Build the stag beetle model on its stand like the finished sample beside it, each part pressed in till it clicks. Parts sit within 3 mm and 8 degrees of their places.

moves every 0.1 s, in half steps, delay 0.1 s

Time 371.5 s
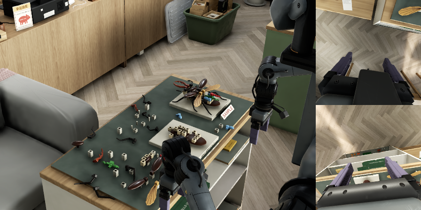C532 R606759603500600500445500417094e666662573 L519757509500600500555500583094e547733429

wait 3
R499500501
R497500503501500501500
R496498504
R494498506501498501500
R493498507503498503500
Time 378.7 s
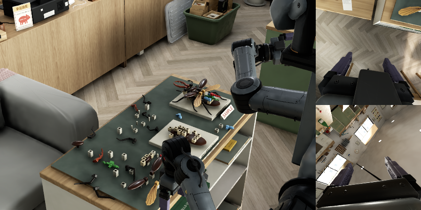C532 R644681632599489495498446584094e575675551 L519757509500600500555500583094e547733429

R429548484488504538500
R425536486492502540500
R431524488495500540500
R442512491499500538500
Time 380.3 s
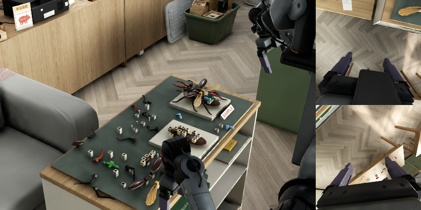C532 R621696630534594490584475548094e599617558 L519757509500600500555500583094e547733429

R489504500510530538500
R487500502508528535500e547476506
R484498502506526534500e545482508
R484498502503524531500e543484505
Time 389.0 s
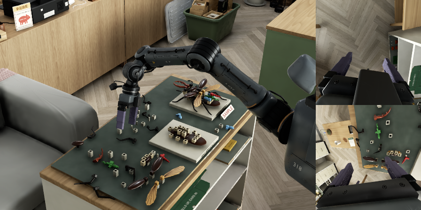C532 R476760616487593466541537584094e545673599 L550824482500600500446500584094e636799476

R500538500e500538500 L500538500e500540500
R500538500e500540500 L500540500e500540500
R500540500e500540500 L500540500e500540500
R500540500e500540500 L500540500e500540500
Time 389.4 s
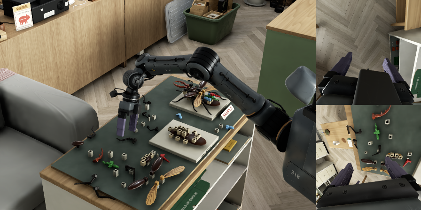C532 R476768616487593466541537584094e545682599 L550833482500600500446500584094e636808476

R500540500e500540500 L500540500e500540500
R500540500e500540500 L500540500e500540500
R500540500e500540500 L500540500e500540500
R500538500e500540500 L500538500e500540500
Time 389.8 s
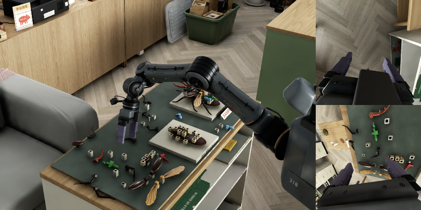C532 R476777616487593466541537584094e545691599 L550841482500600500446500584094e636817476

R500540500e500540500 L500538500e500540500
R500538500e501538501 L500536500e500540500
R500534500e503536500 L500534500e499540499
R500526500e504532501 L500528500e496536499
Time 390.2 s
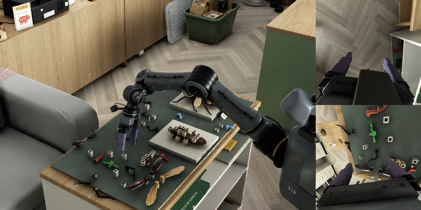C532 R476786616487593466541537584094e546699599 L550850482500600500446500584094e635826476

R500518500e503524500 L500520500e497526500
R500512500e500514500 L500512500e500514500
hold
R500504500
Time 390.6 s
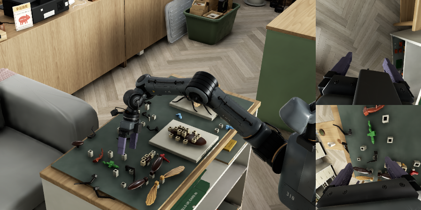C532 R476789616487593466541537584094e546703599 L550853482500600500446500584094e635829476

hold
hold
L500502500
R500502500500500500460
R504524507500502500460
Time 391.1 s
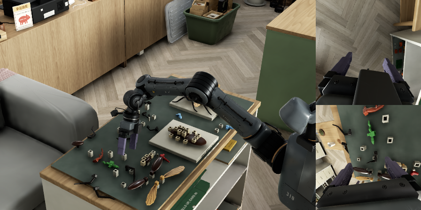C532 R476790616487593466541537584094e546703599 L550854482500600500446500584094e635829476

R510556518500504500460
R510568518
R507560513500502500460
R503538506500502500460
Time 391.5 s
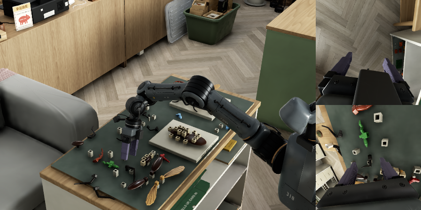C532 R478802619487593466542537583052e542708599 L551854482500600500446500584094e635829476

R501516501501500501470
hold
hold
R500500494499500501500
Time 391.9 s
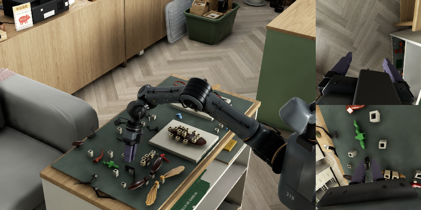C532 R478804619486593466542537583022e541709598 L550854482500600500446500584094e635829476

R498502490497500503500
R497510489
R496518490
R496526490
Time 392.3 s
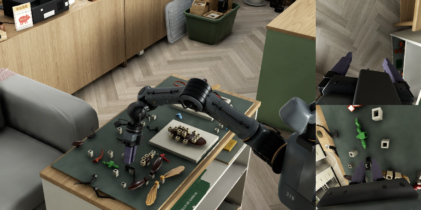C532 R478806617485592465542538583022e541710598 L550854482500600500446500584094e635829476

R496528490
R497522492
R497514494
hold
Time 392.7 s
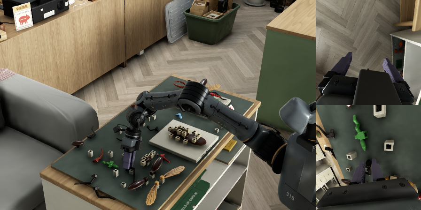C532 R477811615485592465542538583022e539712597 L550854482500600500446500584094e635829476

hold
R501500501500500500478
hold
R500500500
hold
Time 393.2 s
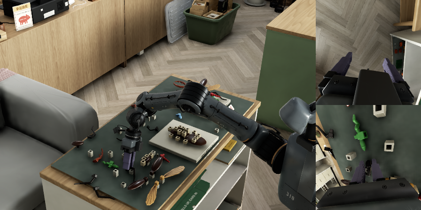C532 R477811615485592465542538583015e539712597 L550854482500600500446500584094e635829476

hold
hold
R500498500
R500492500
R500484500
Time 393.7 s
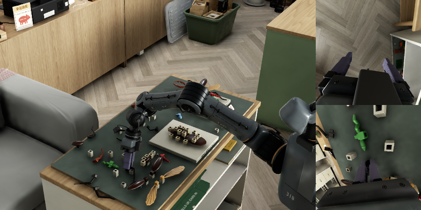C532 R477810615485592465542538583013e539712597 L550854482500600500446500584094e635829476

R500476500
R500474500
R500482500
hold
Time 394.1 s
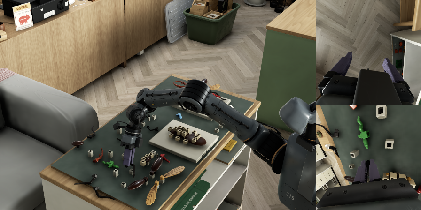C532 R477806615485592465542538583013e541709597 L550854482500600500446500584094e635829476

hold
hold
R517476514504490501500
R537452533507478501500
R559454554509464503500e523472511
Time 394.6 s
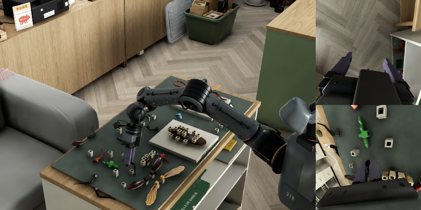C532 R478804616485593466539537584013e542708596 L550854482500600500446500584094e635829476

R579470571513452504500e527472518
R587478576513448504500e530470518
R587478576514448503500e521476510
R586476578516448504500e518480504
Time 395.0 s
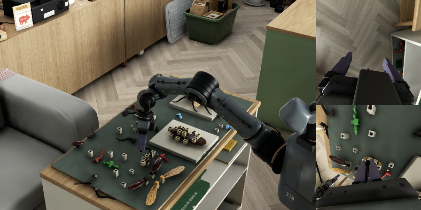C532 R496795633494596471503529596013e548700599 L551854482500600500446500584094e635829476

R583476578516448504500e514486500
R583476578514448503500e514486500
R586476578514446503500e507492498
R586476578516446504500e503496497
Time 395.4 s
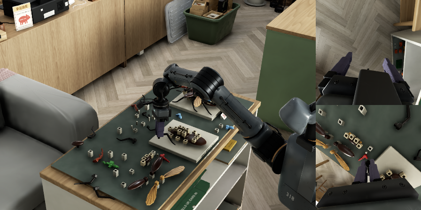C532 R515789650500598481465518592013e551697599 L550854482500600500446500584094e635829476

R583476578516446504500e504496501
R580476578514448503500e499502507
R582478577513450504500e492510511
R570488568513454504500e489516514
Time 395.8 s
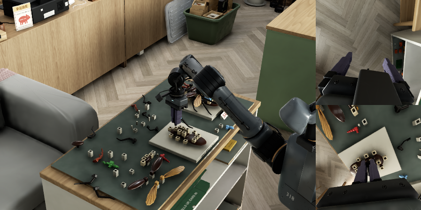C532 R534784667502600493431507572013e551698601 L550854482500600500446500584094e635829476

R555506553511464503500e496510516
R532532528506480500500e499508513
R511552511503492500500e489516511
R501562501
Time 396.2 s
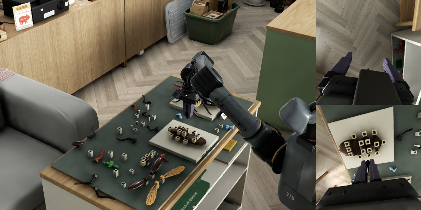C532 R544788677501600499417502555013e550700604 L551854482500600500446500584094e635829476

R499562499
R500538500
R500512500
hold
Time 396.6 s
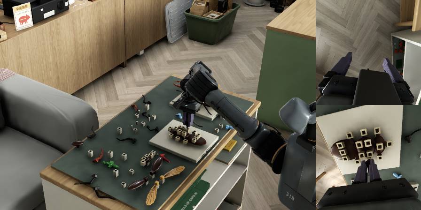C532 R544798677501600499417501555013e547705605 L550854482500600500446500584094e635829476

hold
R497502503
R497504506
R499506504
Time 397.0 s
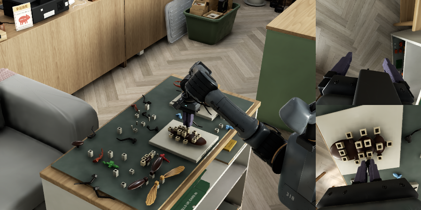C532 R544798677501600499417501555013e546705605 L550854482500600500446500584094e635829476

R499506501
R500510500
R500512500
R500512500
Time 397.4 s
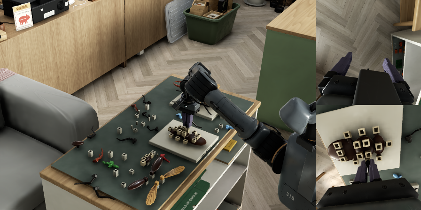C532 R543800678501600499417501555013e546706606 L550854482500600500446500584094e635829476

R500516500
R500526500
R500534500
R500536500500500500500
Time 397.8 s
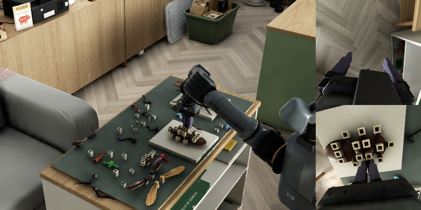C532 R544802678501600499416501555013e545707607 L550854483500600500446500584094e635829476

R499532499
R499518499
R499502499
R499498499
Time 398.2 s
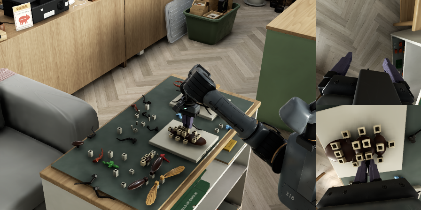C532 R544803678501600499416501555013e545707607 L550854483500600500446500584094e635830476

R497496500
hold
hold
R499498501
R500500500500500500510
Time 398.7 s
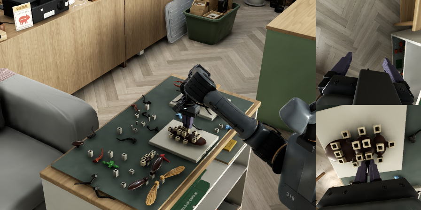C532 R544803678501600499416501555013e545707607 L551854482500600500446500584094e635829476

hold
hold
hold
hold
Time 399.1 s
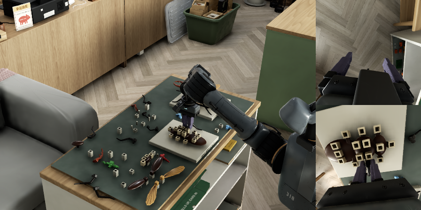C532 R544803678501600499416501555023e545707607 L550854482500600500446500584094e635829476

hold
R500496500
R500474500
R497448500500500500491e520472491
R493434502500496500500
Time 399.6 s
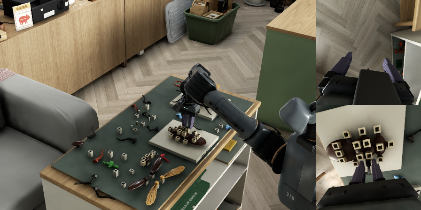C532 R543799677501600499416501555023e547704606 L550854482500600500446500584094e635829476

R483436500500488503500
R448470497500470511500
R409508493500450520500
R392528490499436524500
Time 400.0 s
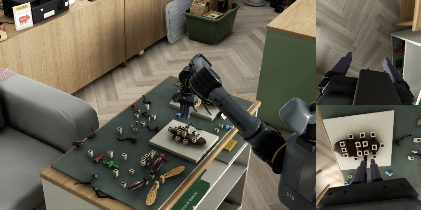C532 R535789677495600499408496540014e549702606 L551854482500600500446500584094e635830476

R387532490500432525500
R384534490500432525500
R382534489500432525500e495534548
R384536488500432525500e499538558
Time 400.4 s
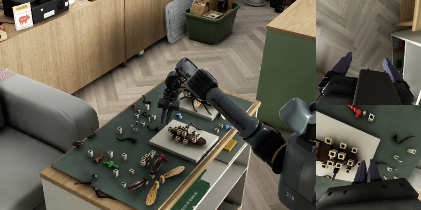C532 R510796675480598492403479490014e547708614 L550854482500600500446500584094e635829476

R387536488499432527500e508544569
R389536488499434527500e511556578
R399534489500442523500
R439520494500464514500
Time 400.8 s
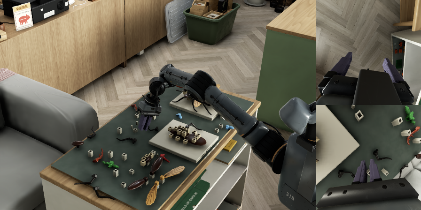C532 R486804672469593478425462446014e549721630 L550854482500600500446500584094e635829476

hold
hold
R500502500
R499504499500500503500
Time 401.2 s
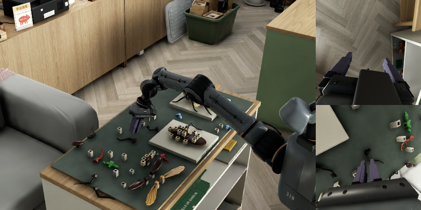C532 R481805671468591475432459439014e549724632 L550854482500600500446500584094e635829476

R494514497
R491528494500502503500
R490532493
R491528492
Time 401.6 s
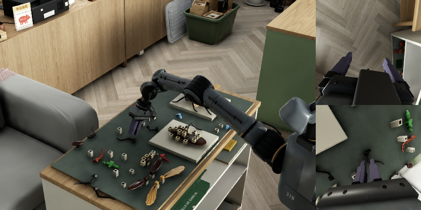C532 R479809670466591475433458439014e547726631 L550854482500600500446500584094e635829476

R491520494
R494514497
hold
hold
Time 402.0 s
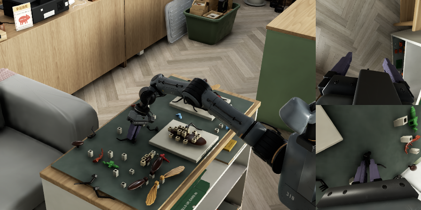C532 R478813669466591475433458439013e546727631 L550854482500600500446500584094e635829476

R500506500500500500487
hold
hold
hold
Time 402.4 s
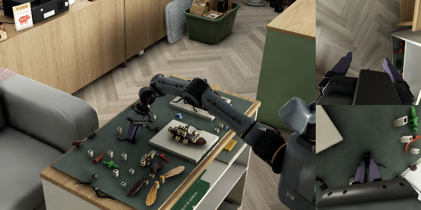C532 R478813669467591475433458439013e546727631 L550854482500600500446500584094e635829476

hold
hold
R499500499
R499492499
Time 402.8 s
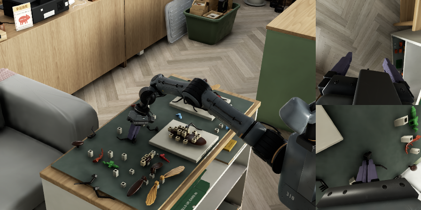C532 R478813670466591475433458439005e546727631 L550854482500600500446500584094e635829476

R499482499
R500472500
R501476501
R500488500
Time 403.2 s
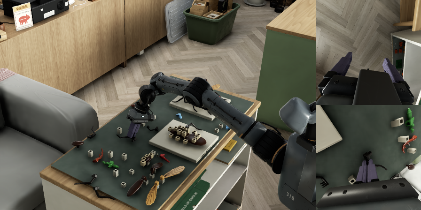C532 R478809669466591475433458439005e547725631 L550854482500600500446500584094e635829476

hold
hold
hold
R514490497487532496500
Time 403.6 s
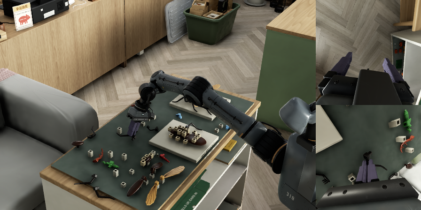C532 R478808669466591475433458439005e547725631 L550854482500600500446500584094e635829476

R528480491477566492500e514440474
R535478487473576491500 L500500500
R535478487473576491500
R535478490470574491500
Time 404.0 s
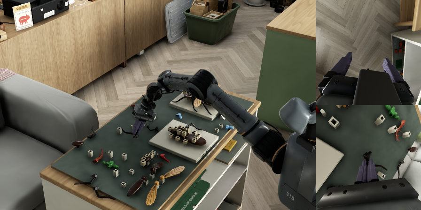C532 R485803667459588478411456491005e551712624 L550854482500600500446500584094e635829476

R535478490469574492500
R535480490469574492500e518458473
R535480490467572493500e509468467
R534478488465572493500e508472469
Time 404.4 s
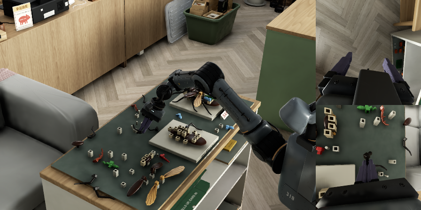C532 R493799665452586482420466550005e555702618 L550854482500600500446500584094e635829476

R534478488463572495500e504476467
R535478490462572496500e509474473
R535480490460572498500e508478472
R535478490459570499500e512476476
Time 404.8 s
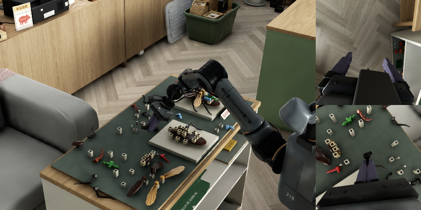C532 R500794662445583486460489591005e556697612 L550854482500600500446500584094e635829476

R534480488459570499500e512478476
R535478490456570499500e511480474
R535478490456568499500
R534478488455566501500e514482480
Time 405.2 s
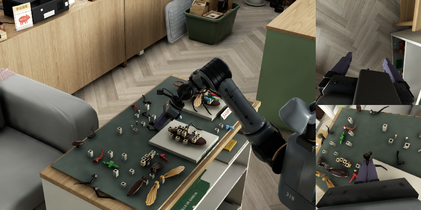C532 R508789660439579491512521597005e560692607 L550854482500600500446500584094e635829476

R535480490453566502500e511484480
R535478490452566504500
R534476488452564504500
R535478490451564505500e514484483
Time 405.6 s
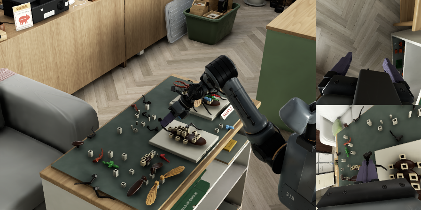C532 R516784657433574495554553566005e565687603 L550854482500600500446500584094e635829476

R535478490449564506500e507490482
R532478490449562506500
R532480490448560508500
R534484491448556508500
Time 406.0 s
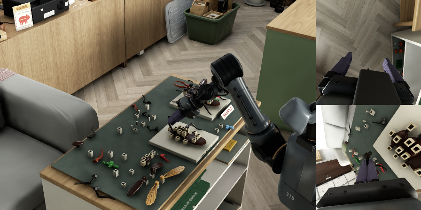C532 R524779655428569500569572510005e569683599 L550854482500600500446500584094e635829476

R531492494453552508500
R523508494465540505500
R514528494477526503500e485512510
R507548498487514502500e461530526
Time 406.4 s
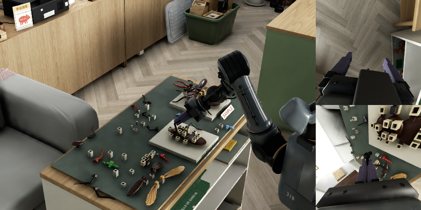C532 R529781654426567504563572469005e571683600 L550854482500600500446500584094e635829476

R503562500
R500566500
R500562500
R500540500
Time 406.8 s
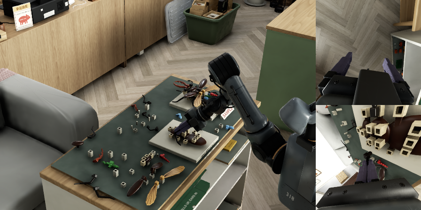C532 R529794654426567504562571466005e565690610 L550854482500600500446500584094e635829476

hold
R500500500
hold
R500500500
R500504500501502499500
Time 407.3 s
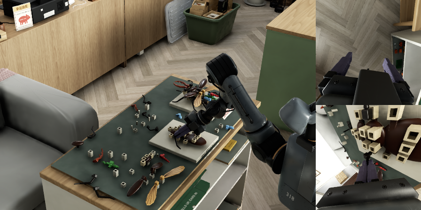C532 R529796654426567504562571467005e564691612 L550854482500600500446500584094e635829476

R499510499
R497512497503502500500
R500512500
R501512501
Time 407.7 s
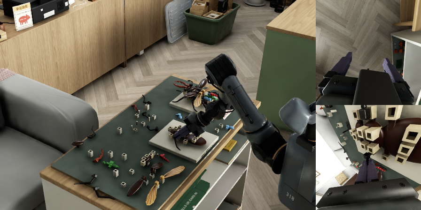C532 R529798653426567506562571467005e563692612 L550854482500600500446500584094e635829476

R500512500
hold
hold
hold
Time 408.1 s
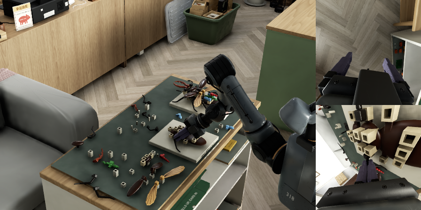C532 R529800653426567506562571467005e563692613 L550854482500600500446500584094e635829476

R500500500500500500510
R500500500500500500507
hold
hold
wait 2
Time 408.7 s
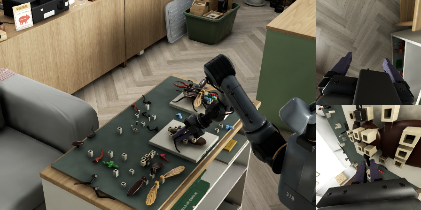C532 R529800653426567506562571467012e563692613 L550854482500600500446500584094e635829476

R507494498
R518482498
R521482498
R511490500
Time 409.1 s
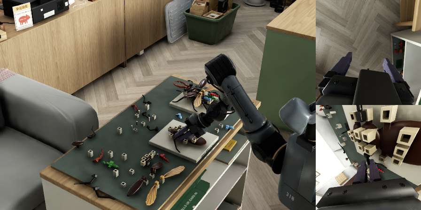C532 R531798653426567507562571467012e564691612 L550854482500600500446500584094e635829476

R501488501501494493488
R496474504504486484500
R493474510508476474500
R493490513511466463500
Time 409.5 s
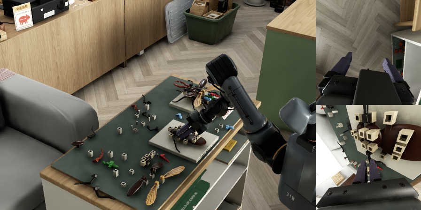C532 R532794654431573503570567473012e562689604 L550854482500600500446500584094e635829476

R492502514513460457500
R493506516515458456500
R495510514513460457500
R496516516512466462500
